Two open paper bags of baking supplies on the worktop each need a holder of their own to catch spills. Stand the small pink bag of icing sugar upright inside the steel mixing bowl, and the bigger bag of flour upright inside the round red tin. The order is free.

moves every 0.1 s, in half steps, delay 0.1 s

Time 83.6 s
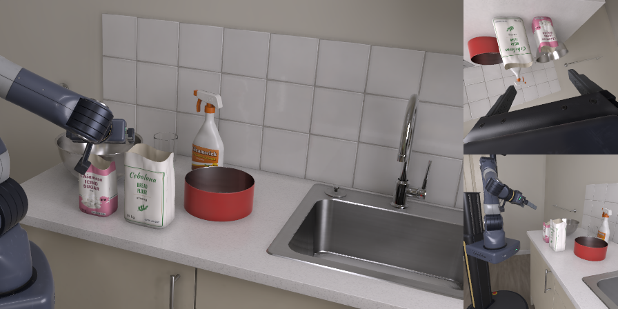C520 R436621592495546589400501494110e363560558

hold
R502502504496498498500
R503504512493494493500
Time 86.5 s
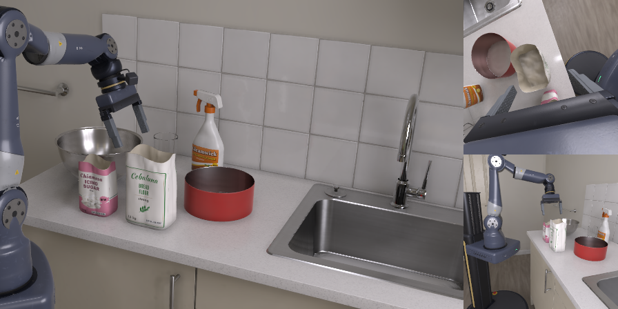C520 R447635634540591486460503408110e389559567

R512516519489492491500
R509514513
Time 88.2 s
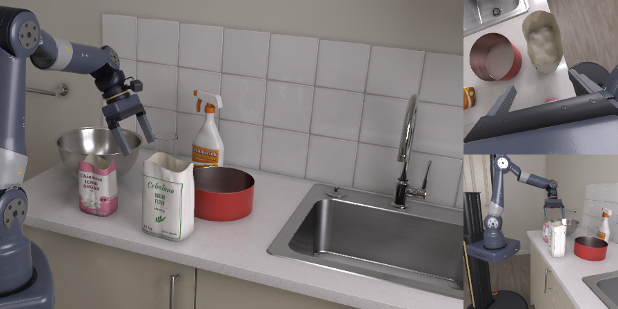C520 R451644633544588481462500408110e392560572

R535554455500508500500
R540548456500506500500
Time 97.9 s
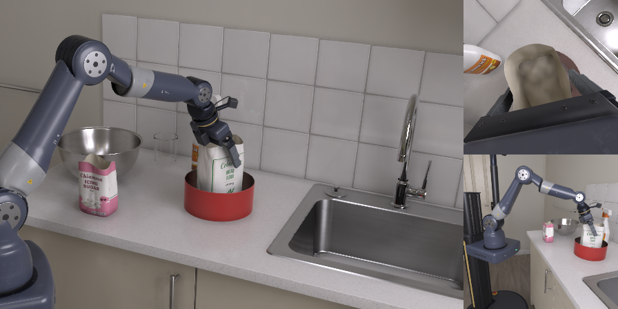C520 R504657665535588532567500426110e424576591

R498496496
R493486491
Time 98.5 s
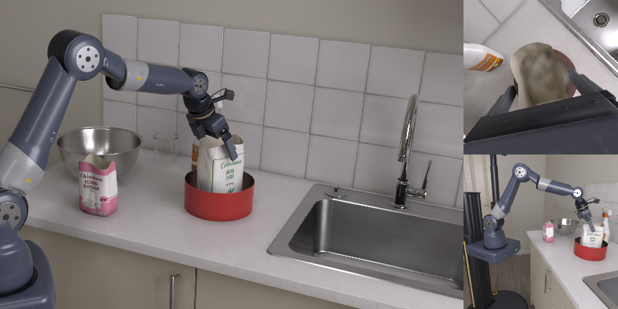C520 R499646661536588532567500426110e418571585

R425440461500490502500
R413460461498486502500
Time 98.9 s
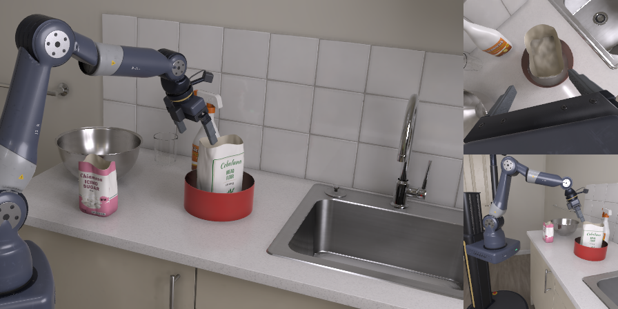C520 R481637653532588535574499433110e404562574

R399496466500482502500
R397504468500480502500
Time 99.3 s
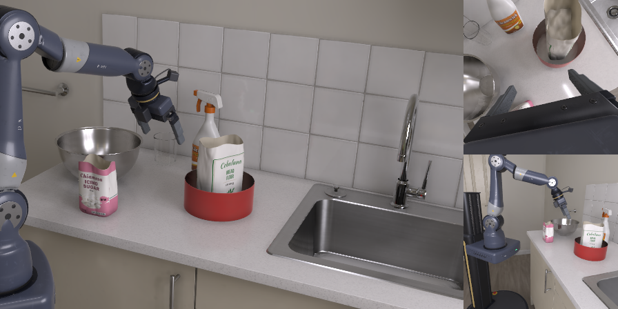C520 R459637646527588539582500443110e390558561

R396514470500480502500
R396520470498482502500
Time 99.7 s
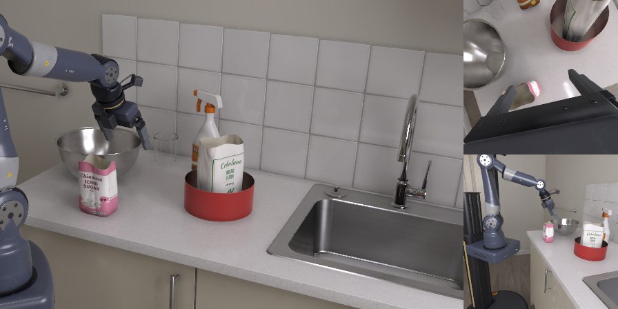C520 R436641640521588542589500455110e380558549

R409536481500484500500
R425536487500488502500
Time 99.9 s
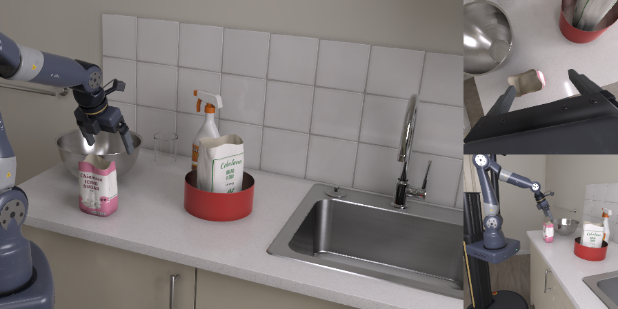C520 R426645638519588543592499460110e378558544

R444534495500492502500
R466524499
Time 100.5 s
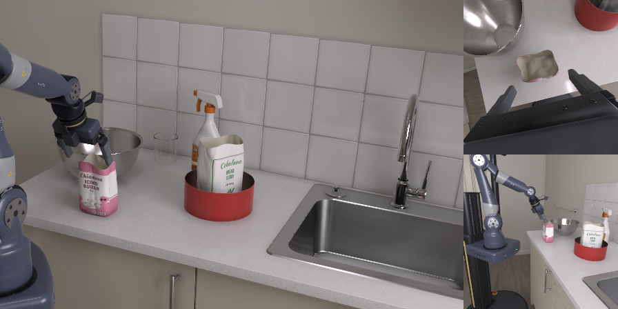C520 R417651638517588544593500463110e379559542

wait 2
R502500500
R502500502
hold
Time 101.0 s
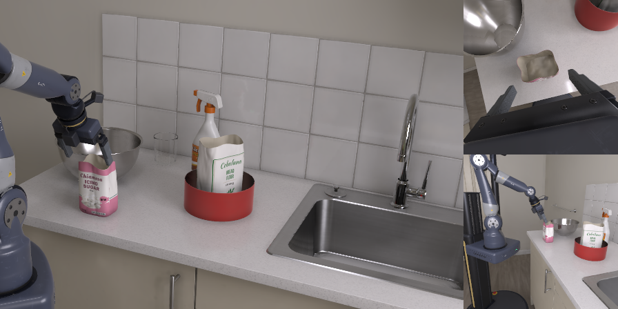C520 R417651638517588544593500463110e379558543

hold
hold
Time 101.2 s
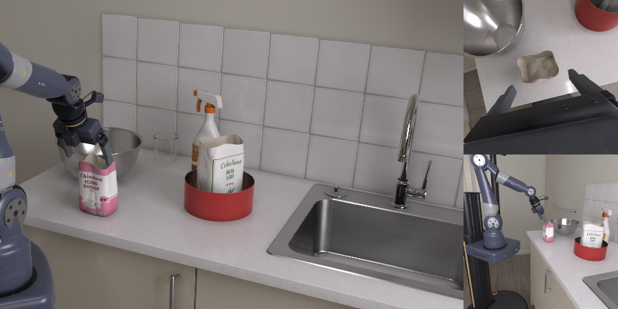C520 R417651638517588544593500463110e379558543

R504510504
R507522513
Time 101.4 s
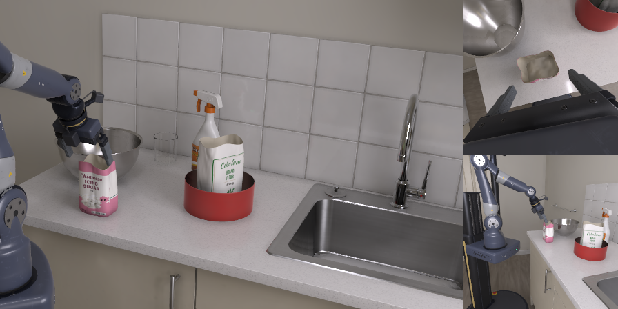C520 R417651638517588544593500463110e379558544

R506528517
R506530517
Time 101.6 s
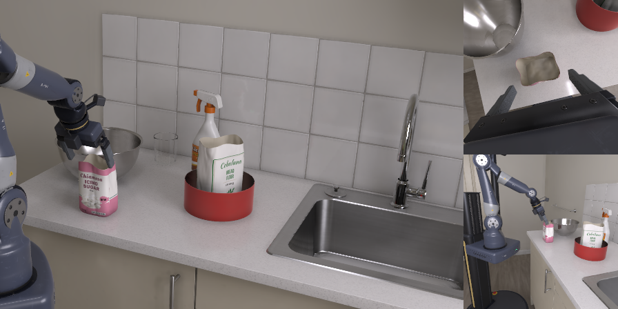C520 R418655641517588543593500463110e381558548

R506532517
R506532517
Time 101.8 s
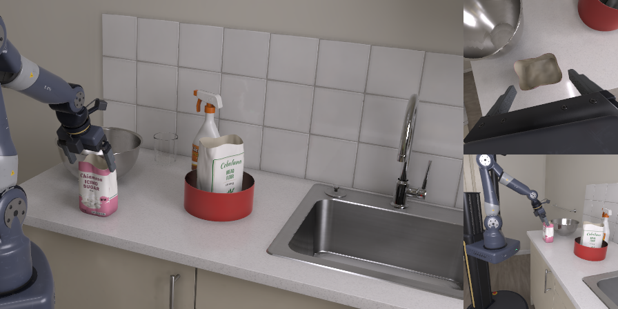C520 R419658642517588543593500463110e383558552

R506532517
R507532515
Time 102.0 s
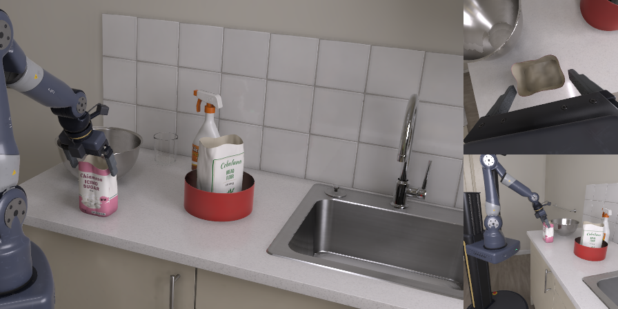C520 R419662644517588543593500463110e385558556

R507532515
R507530513
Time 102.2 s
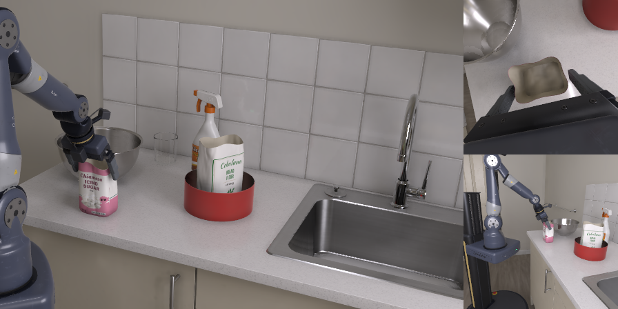C520 R420666646517588543593500463110e386558561

R505522511
R503514506
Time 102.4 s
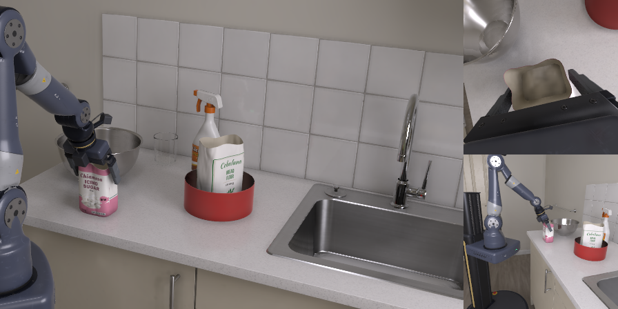C520 R421669648517588543593500463110e388558564

R502506502
hold
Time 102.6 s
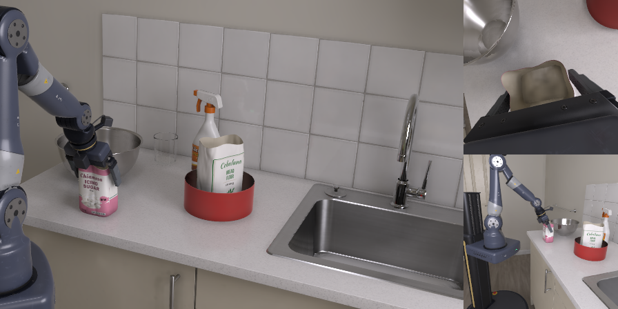C520 R421670648517588543593500463110e388559565

hold
R500498498500500500470
hold
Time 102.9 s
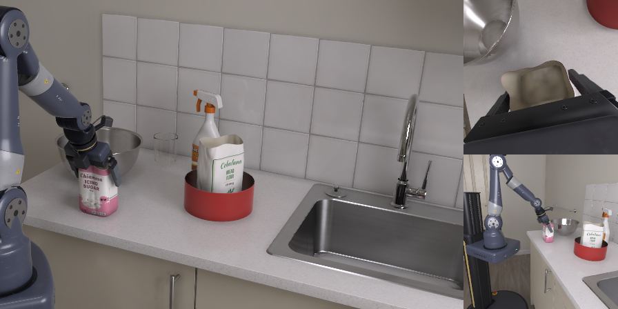C520 R421670648517588544593500463110e388559565

hold
hold
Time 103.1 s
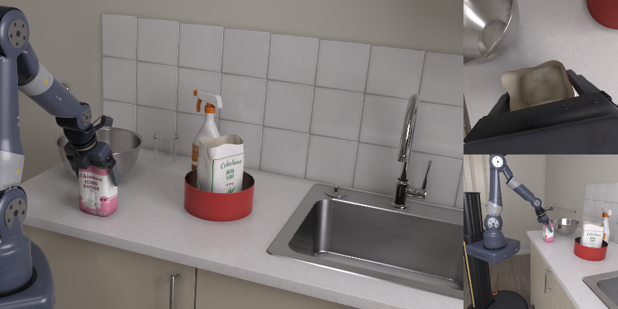C520 R421669648517588543593500463095e388559565

R500500498
hold
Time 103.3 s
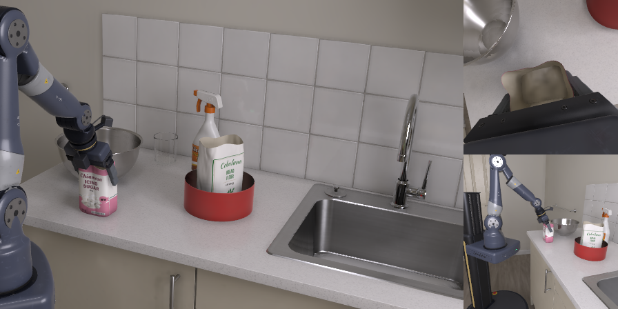C520 R421669648517588543593500463086e388559565

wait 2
R500492498
R500480498
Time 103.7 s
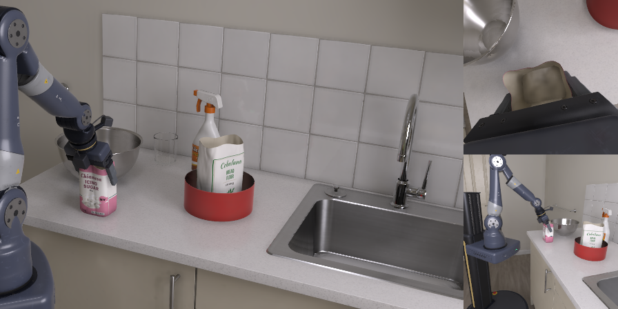C520 R421669648517588543593500463086e388559565

R502456500
R502434500
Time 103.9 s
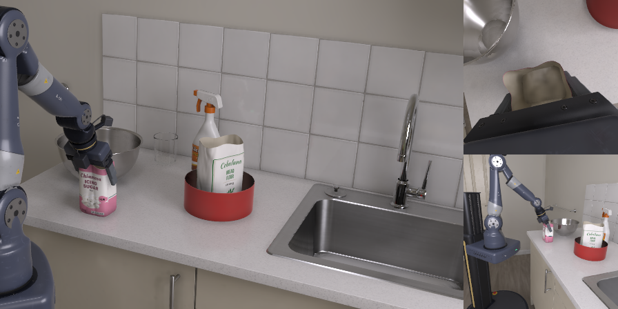C520 R421667648517589543593500463086e387558562

R500412498
R500388498
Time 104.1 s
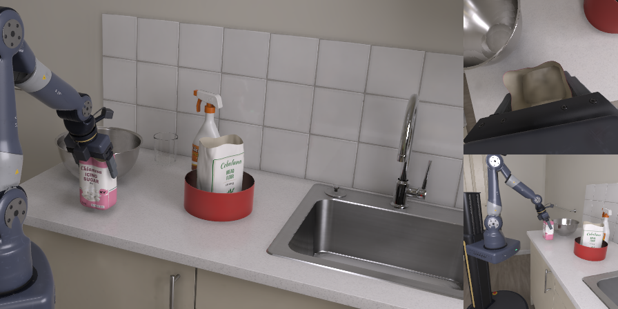C520 R421660648517589543593500463086e385558557

R500378502
R499384510
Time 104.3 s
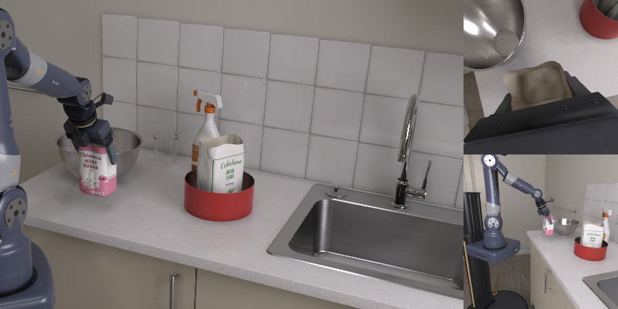C520 R421648648517589542593500463086e382558551

R494398538
R490416565
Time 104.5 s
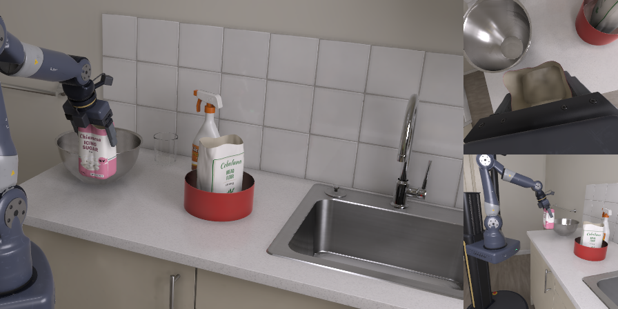C520 R421637650517589542593500463086e382558550

R487442591
R484464603
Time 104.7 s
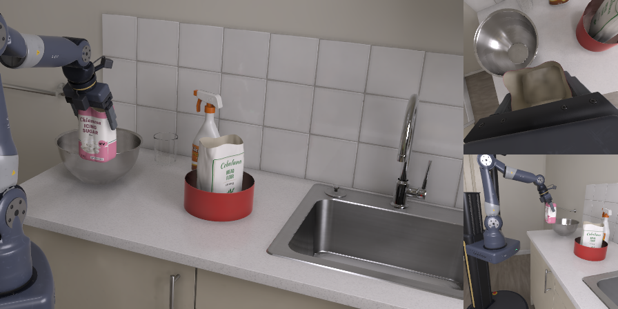C520 R419629658517589543593500463086e384558556

R482482605
R482488607
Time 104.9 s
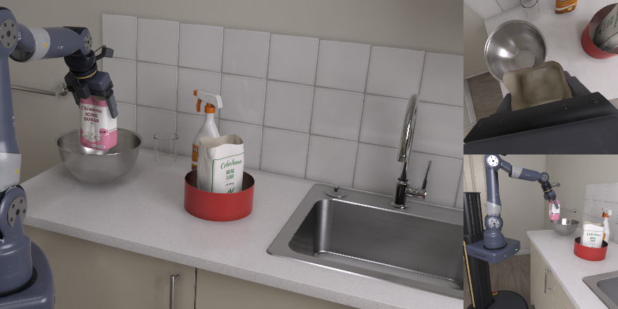C520 R417627670517589543593500463086e387559566

R482496605
R482502601
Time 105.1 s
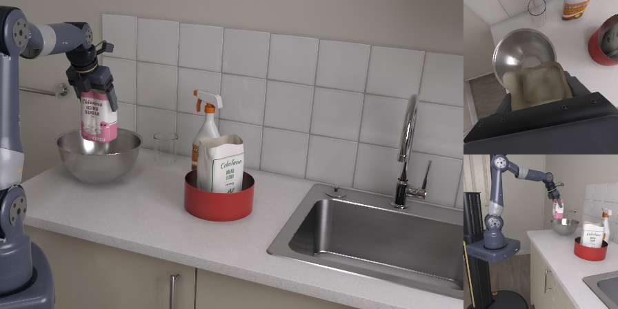C520 R415627682517589543593500463086e388561577

R483506587
R490506565
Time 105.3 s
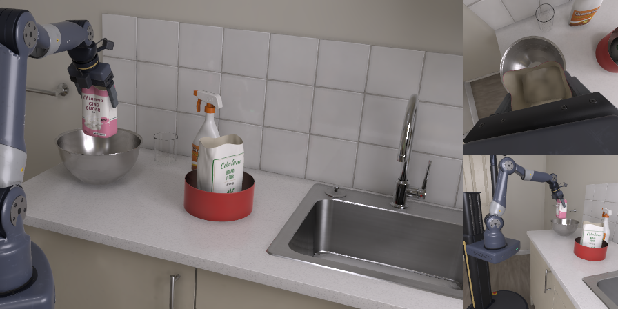C520 R414628693517589543593500463086e389564586

R494502540
R496498518
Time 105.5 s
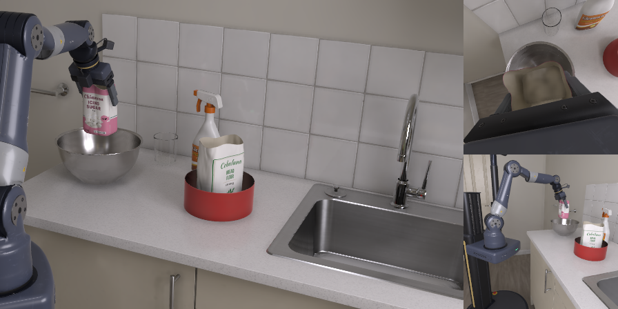C520 R413630700517589543593500463086e390566591

R498494504
hold
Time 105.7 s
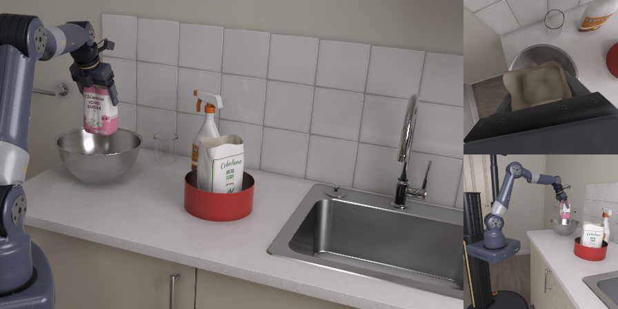C520 R412630701517589543593500463086e390567592

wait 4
R499492494
hold
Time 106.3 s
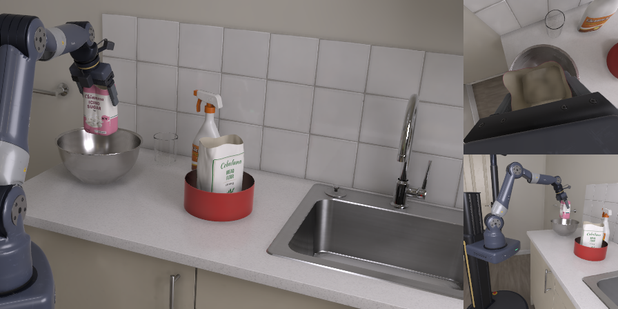C520 R412630702517589543593500463086e390566592

hold
hold
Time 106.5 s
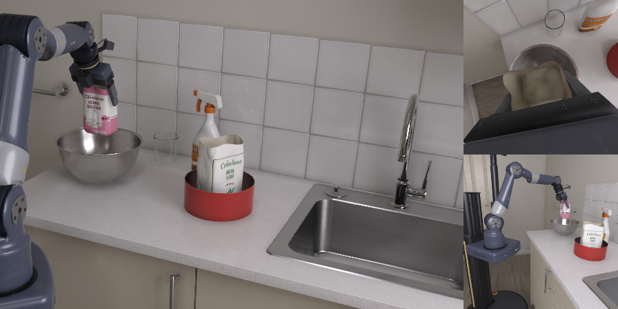C520 R412630701517589543593500463086e389566592

R495498510
R490508523
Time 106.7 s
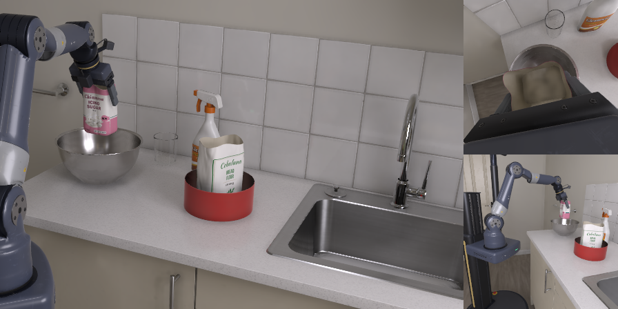C520 R412631702517589543593500463086e390567593

R490534521
R495562508
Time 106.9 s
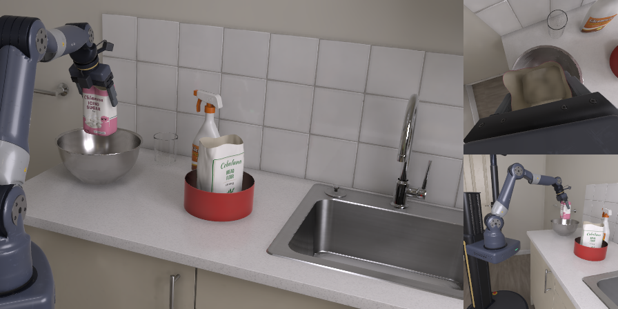C520 R411635705517589543593500463086e389568596

R500576498
R500578496
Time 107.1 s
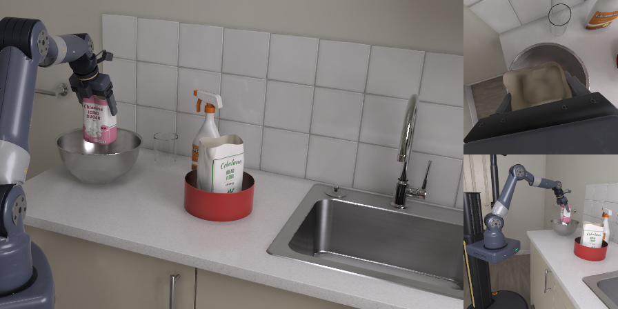C520 R411644706517588544593500463086e390570598

R498578496
R499578494
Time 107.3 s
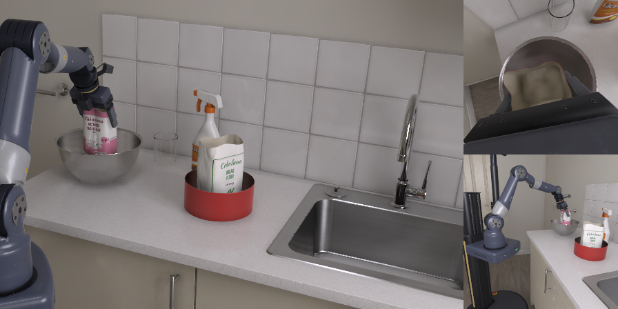C520 R411653706517588544593500463086e390571601

R499564494
R501552494
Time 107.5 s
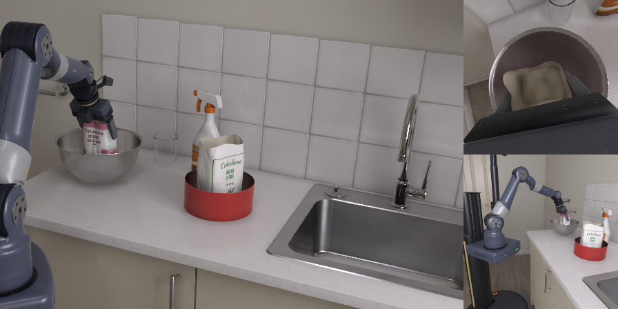C520 R411662706517588543593500463086e390573603

R500530496
R499518494
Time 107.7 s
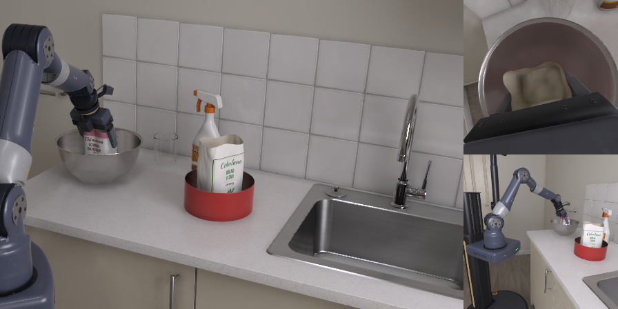C520 R411667706517589543593500464086e391574605

R498508496
R498504496
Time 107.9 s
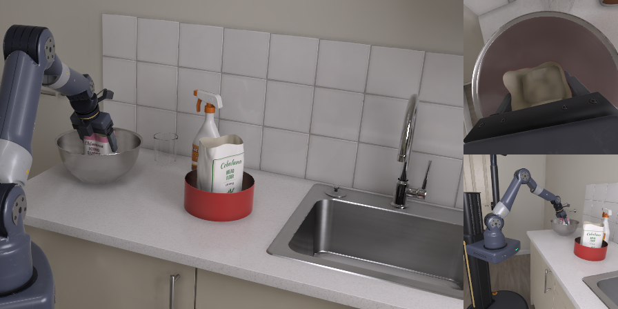C520 R411668706517589543593500463086e391575606

R500500496
hold
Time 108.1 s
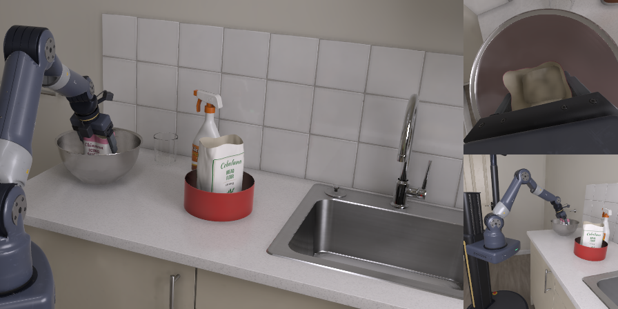C520 R411669706517588544593500464086e391575606

hold
R500502498500500500524
hold
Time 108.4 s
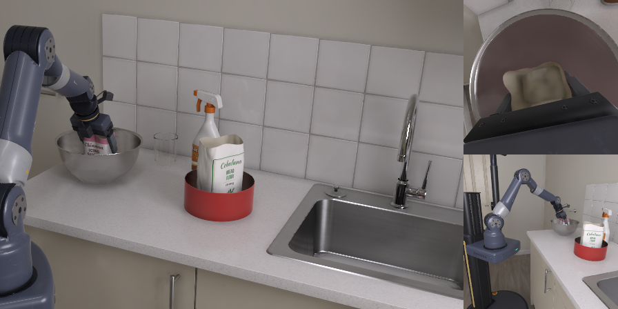C520 R411669706517588544593500464086e391575606

hold
hold
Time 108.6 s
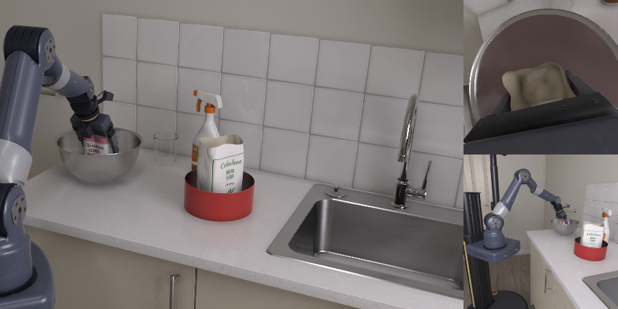C520 R411669706517588544593500464104e391575606

hold
hold
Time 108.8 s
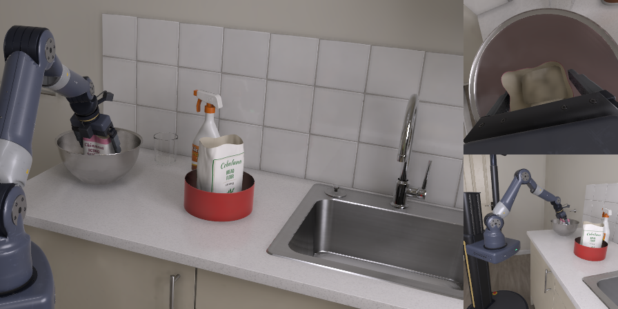C520 R411669706517588544593500464110e391575606

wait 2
R497484490
R494468481
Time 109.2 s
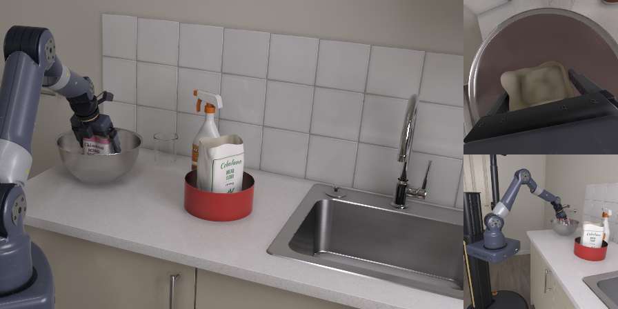C520 R411669706517588544593500464110e391574605

R489446469
R486430460
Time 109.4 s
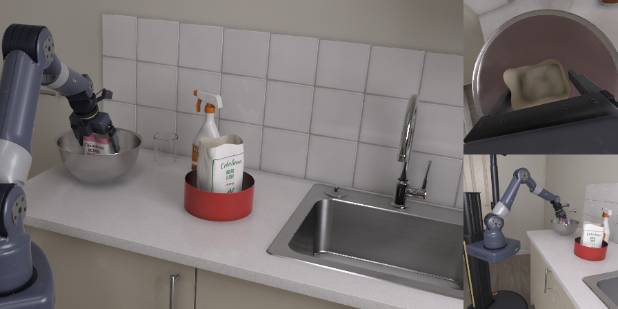C520 R410665703517588544593500464110e390571601

R484420454
R483418452
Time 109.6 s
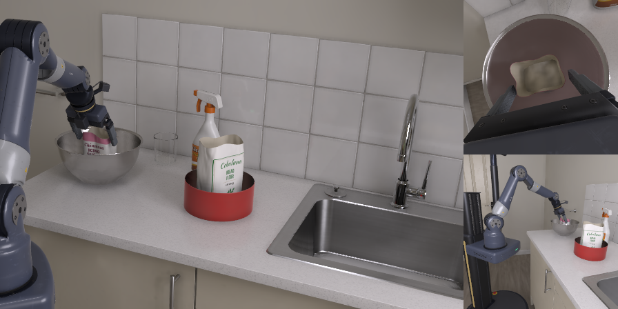C520 R408657699517588544593500464110e389568594

R481418448
R481424450
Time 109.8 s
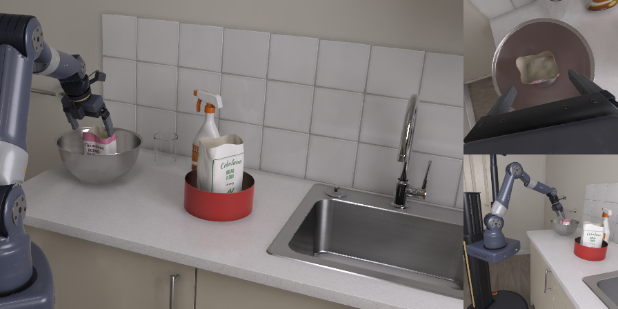C520 R406647694517588544593500464110e387564586

R484436458
R489454467498500500500
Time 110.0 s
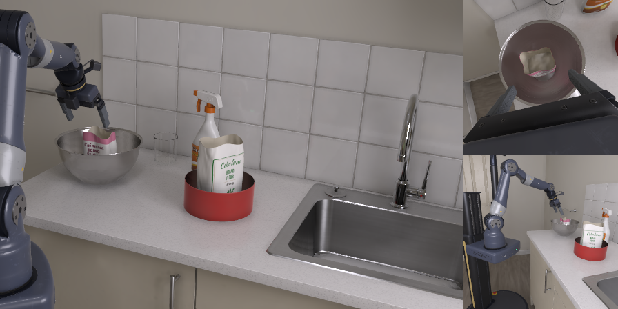C520 R404639688517588544593500464110e386562580

R494472479
R497482488
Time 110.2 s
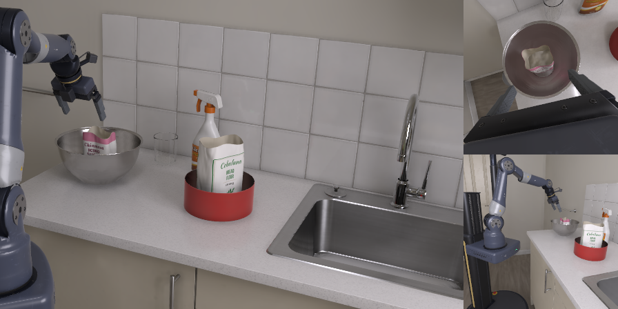C520 R403635686517588544593500464110e386561577

R499492494
hold
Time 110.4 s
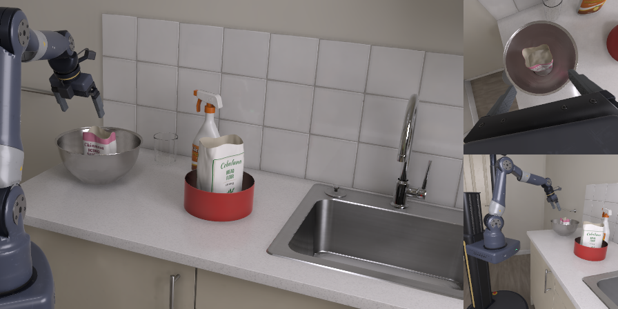C520 R402634685517589543593500464110e385561577

hold
hold
